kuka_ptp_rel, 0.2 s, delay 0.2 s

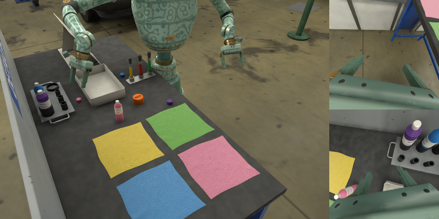R joints 32 78 -43 99 72 -80 97, 446 -560 179, 33 -35 -88, -74 -67 -1, 70. L joints -18 42 -5 128 36 -72 52, 382 328 108, 64 0 -77, 0 -100 0, 110. Torso joints 430. Base. Camera 1547 -421 885, -73 20 -65, 26 96 0

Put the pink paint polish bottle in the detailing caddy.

R: PTP_REL {A1 3.87, A2 -6.09, A3 -1.60, A4 -1.21, A5 -1.30, A6 -4.63, A7 0.40}
L: PTP_REL {A1 -0.01, A2 -0.03, A3 -0.04, A4 -0.09, A5 -0.08, A6 0.11, A7 -0.05}
